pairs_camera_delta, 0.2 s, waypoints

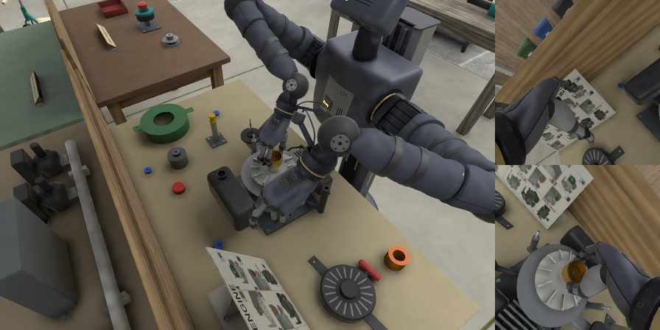R 83 -24 913, 5 65 76, -69 58 -45, 45, tips 16 18 124, 24 77 125, 6 77 125, -11 43 56, -22 42 51. L 67 102 652, 4 65 76, 91 -35 24, 96, tips 15 12 123, 23 -106 124, 6 -106 125, -10 -40 66, -21 -39 60. Base. Camera 1639, -4 -65 -76

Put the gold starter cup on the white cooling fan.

R: position x=+1 y=+2 z=+0 rotation rx=+1.6 ry=+16.1 rz=+19.1 grip=-15 thumb thumb_x=+2 thumb_y=+20 thumb_z=-4 index index_x=-1 index_y=-11 index_z=-2 middle middle_x=+0 middle_y=-9 middle_z=-2 ring ring_x=+0 ring_y=+0 ring_z=+0 little little_x=+1 little_y=-1 little_z=+1 | L: position x=+0 y=+0 z=+0 rotation rx=+0.1 ry=+0.0 rz=+0.0 thumb thumb_x=+0 thumb_y=+0 thumb_z=+0 index index_x=-1 index_y=+0 index_z=+0 middle middle_x=+0 middle_y=+0 middle_z=+0 ring ring_x=+0 ring_y=+0 ring_z=-1 little little_x=+0 little_y=+0 little_z=+0
